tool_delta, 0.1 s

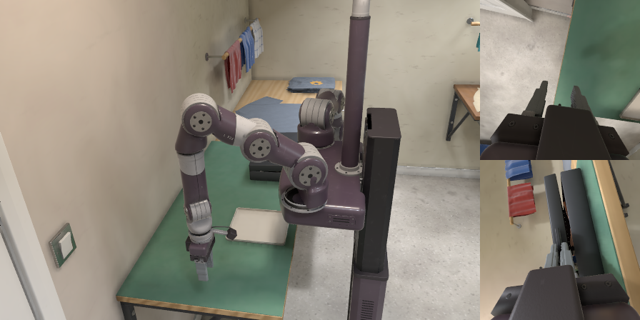R 250 960 1868, -68 1 73, 1 100 0, 8. L -152 880 969, 1 100 0, 21 0 98, 48. Base. Camera 1040, -3 47 88, 100 6 0

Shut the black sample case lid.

R500502500501500501498 L500500500 B500500500
